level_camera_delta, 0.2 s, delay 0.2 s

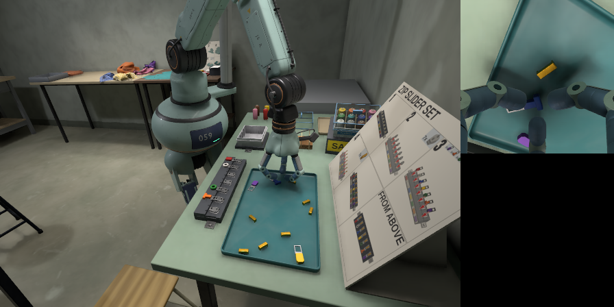R 117 408 583, -1 100 0, -32 0 -95, 25, tips 0 -20 132, 17 10 133, -18 10 133. Base. Camera 433, -4 48 88, 100 8 0

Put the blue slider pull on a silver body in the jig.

R496499500502399500501t500501500i499500500m500500500 B500500500
